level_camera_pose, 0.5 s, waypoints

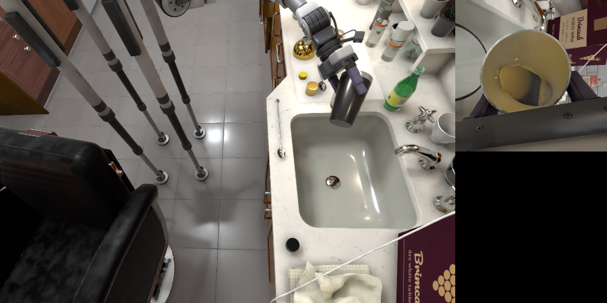R 296 566 468, 41 46 -79, 16 -89 -44, 76. Camera 1565, -8 88 47, 100 9 0
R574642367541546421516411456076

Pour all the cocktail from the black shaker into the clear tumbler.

R574641367540541418519409464067
